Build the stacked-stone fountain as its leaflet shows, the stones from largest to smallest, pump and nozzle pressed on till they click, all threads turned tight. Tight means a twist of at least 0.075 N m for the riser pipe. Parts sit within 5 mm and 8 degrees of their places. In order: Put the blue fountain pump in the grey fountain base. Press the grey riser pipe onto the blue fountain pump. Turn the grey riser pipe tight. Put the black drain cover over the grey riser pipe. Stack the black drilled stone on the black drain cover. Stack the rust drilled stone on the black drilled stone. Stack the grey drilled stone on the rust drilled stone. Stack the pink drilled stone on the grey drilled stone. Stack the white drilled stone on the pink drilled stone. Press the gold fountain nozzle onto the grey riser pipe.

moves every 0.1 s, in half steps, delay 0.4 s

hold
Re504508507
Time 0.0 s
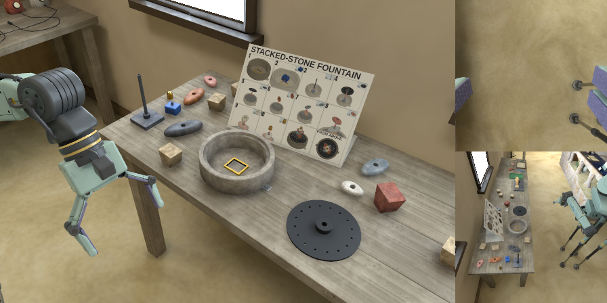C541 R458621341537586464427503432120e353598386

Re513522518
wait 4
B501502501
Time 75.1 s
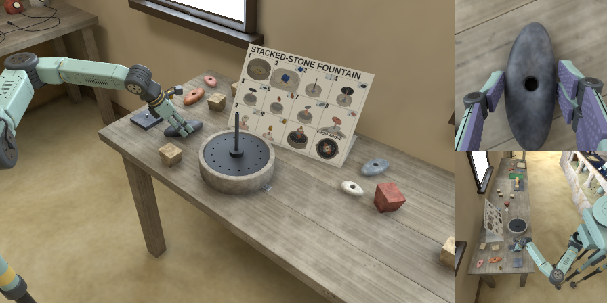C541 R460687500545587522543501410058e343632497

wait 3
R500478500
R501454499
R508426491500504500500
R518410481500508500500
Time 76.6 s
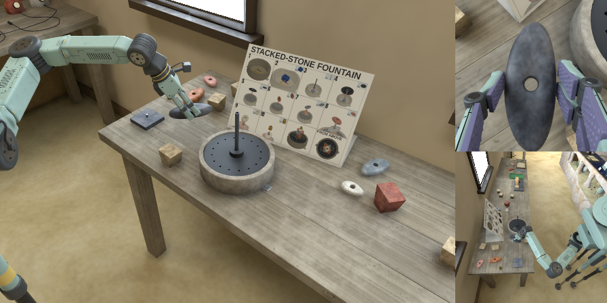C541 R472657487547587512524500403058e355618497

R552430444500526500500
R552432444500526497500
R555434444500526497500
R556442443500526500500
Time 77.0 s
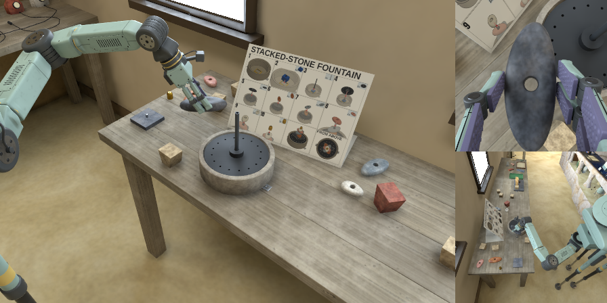C541 R485640473549587501502500400058e369612494

R560460436500528500500
R560482436500528497500
R548500449500524497500
R529512467499516499500
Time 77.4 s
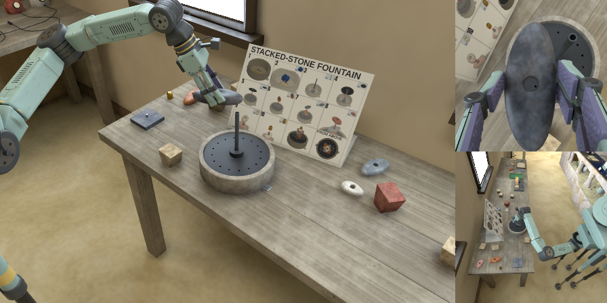C541 R496629463548587492484500401058e384607489

R514510486
hold
hold
R497498500
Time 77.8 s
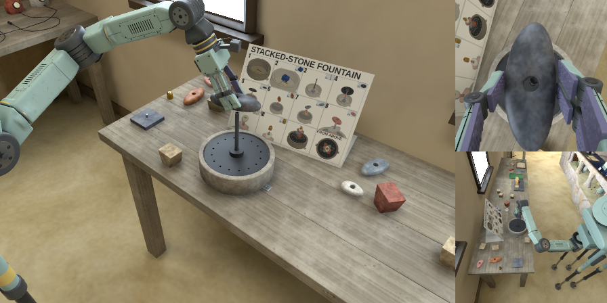C541 R507628451546587484467500406058e397607484

R497500500
R497510500501502499500
R494522500
R494530500
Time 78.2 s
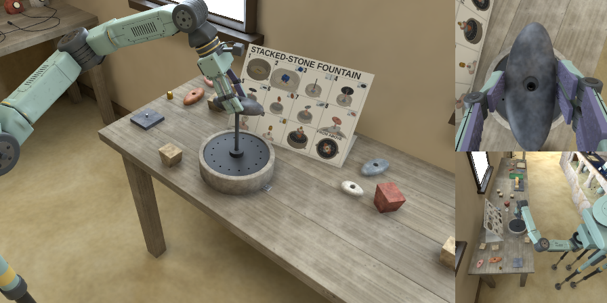C541 R507629451547587483467500406058e397608484

R497534500e496526510
R500552500
R500572500
R499584501
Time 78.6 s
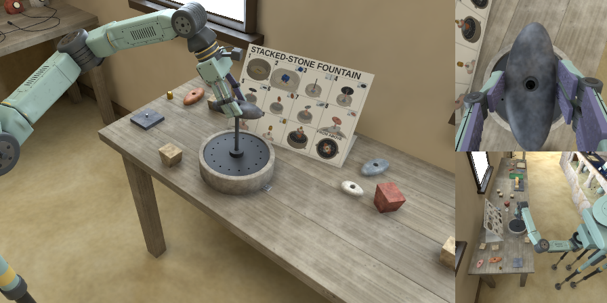C541 R506633451547587483466500406058e396610485

R499584501
R500578500
R500568500
R499548501
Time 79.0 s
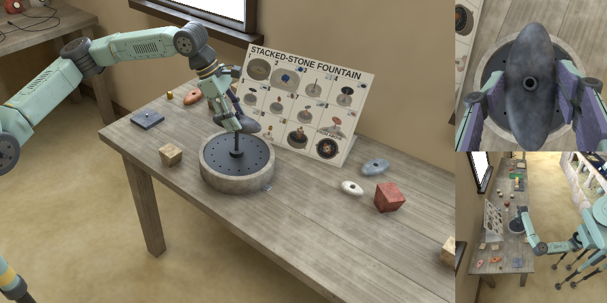C541 R506651451547587483466500406058e394619488

R497528500
R497512500
hold
hold
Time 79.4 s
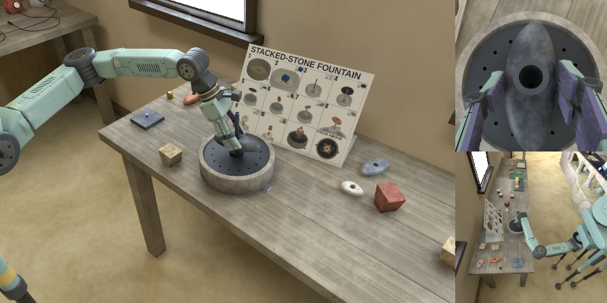C541 R507663451547587483466500406058e393626490

R500500500500500500522
hold
hold
hold
hold
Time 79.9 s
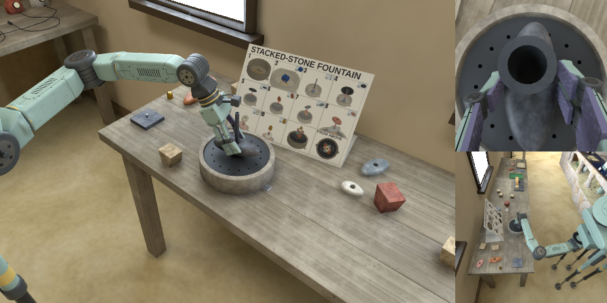C541 R506665451547587483466501406058e393627490

hold
hold
hold
R500476500
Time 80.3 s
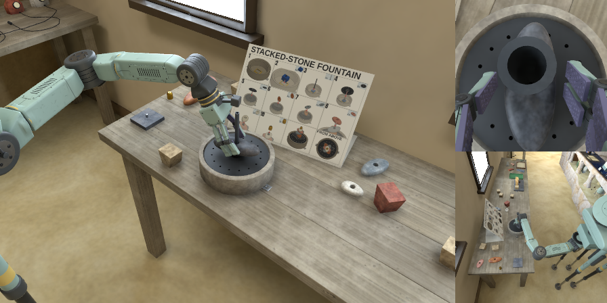C541 R506665451547587483466501406080e393627490

R500448500500498500500
R500420500
R500402500
R500394500
R496396504500498500497
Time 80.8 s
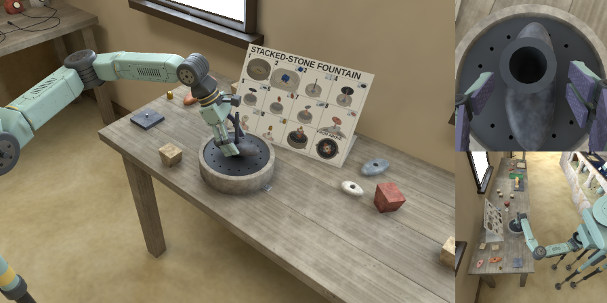C541 R506662451547587483466500406080e393624489

R486420531499488499500
R475452560499474499500
R467488580499466499500
R463514590500462497500
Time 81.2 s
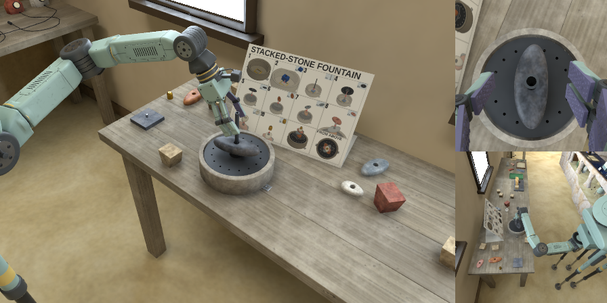C541 R506641451547587484467501406080e395613486

R461532591501462499500
R460540590500464500500e445516522
R461542588499464499500
R461544591500462497500
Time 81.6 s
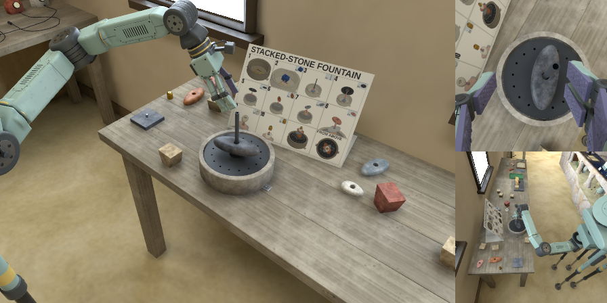C541 R500633465551586493486500401077e384609490

R461542591501462499500
R461542588501462499500
R461542588501462499500
R460542590501462499500
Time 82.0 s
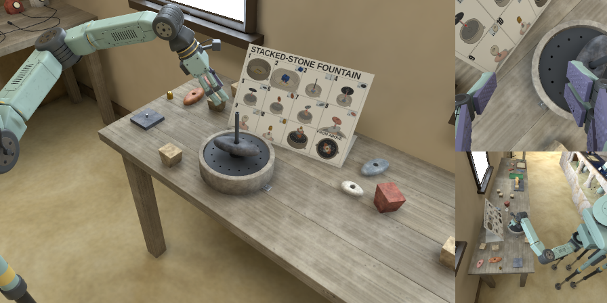C541 R492641485552585507515500401077e372613494

R460542590501462499500
R460542590501462499500
R460540590501462499500
R460542590503462500500
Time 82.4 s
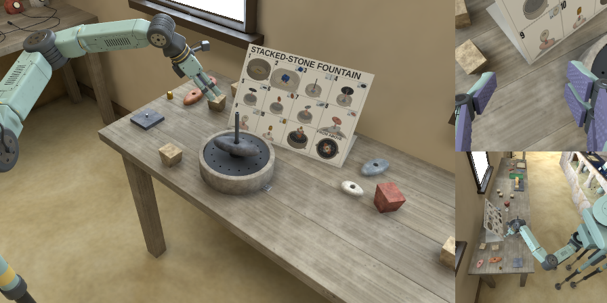C541 R483650504549584523542500409077e363615496

R460542587503464500500
R460544587501464499500
R463550581501464499500
R465560575503468500500
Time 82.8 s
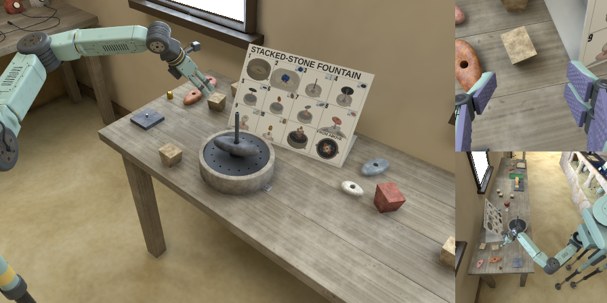C541 R474660524541584536567500426077e359617496

R475554554503476500500
R486538531501486499500
R493520516500494500500
hold
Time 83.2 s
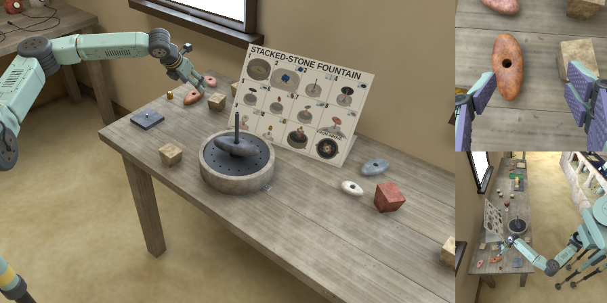C541 R466671543530583547584500446077e358622497

hold
hold
R509510508501502501500
R514520517501506501500
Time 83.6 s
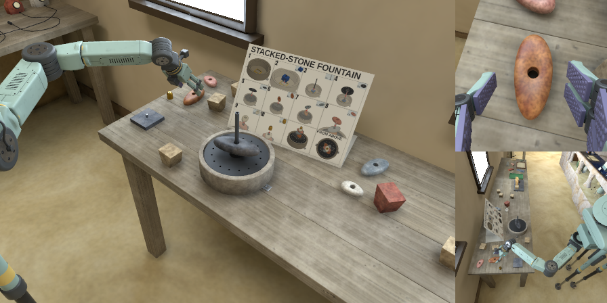C541 R463678549526583549589500454077e359625497

R514530517500506500500
R510532513501504499500
R506530506501504499500
R501524501
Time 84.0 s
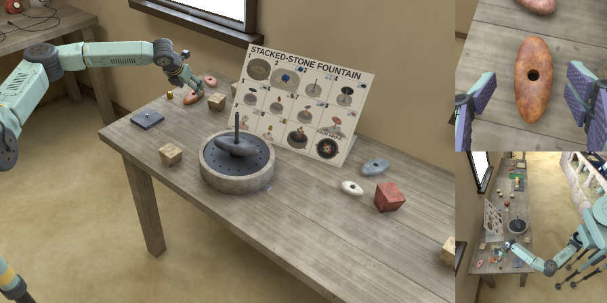C541 R464680551526583549588501452077e361626498

R499514501
hold
hold
R500500500500500500460
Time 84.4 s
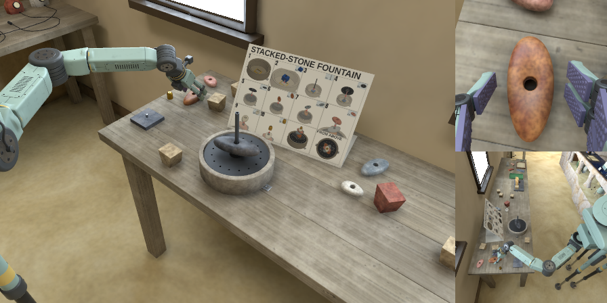C541 R466686553528583549587501450077e362630498

R500500500500500500460
R500500500500500500460
R500500500500500500460
R500500500500500500460
R500500500500500500460
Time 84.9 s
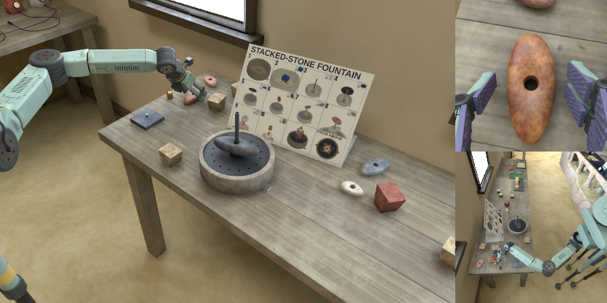C541 R466687553528582549587500450075e362630498

R500500500500500500490
R500500500500500500490
R500500500500500500490
hold
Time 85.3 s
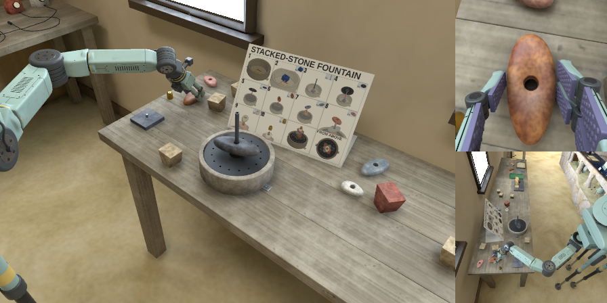C541 R466687553528582549587501450056e362630498

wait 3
R500476500
R501450499
R506422489500498500500
R510412473500496500500
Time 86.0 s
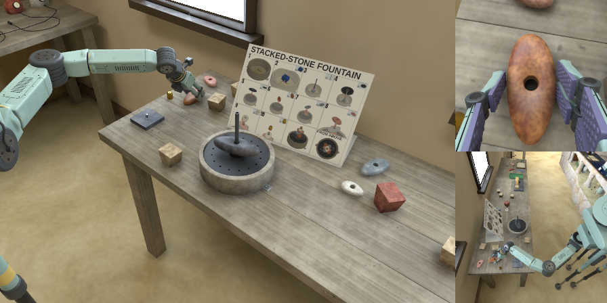C541 R466687553528582549587501450056e362630498

R522418449500492500500
R530434429500490500500
R534448416500488500500
R536454412500488500500
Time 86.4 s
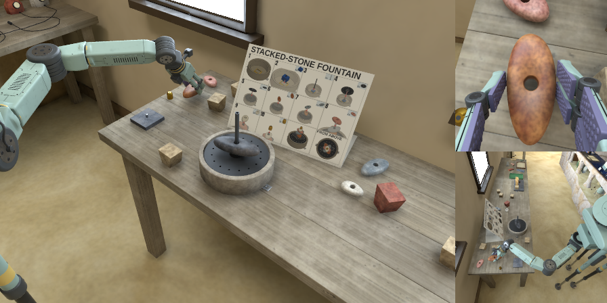C541 R467673550527583549587500451056e362623497

R536456412500488500500
R536456412500486500500
R536454412500486500500
R536454412500488500500
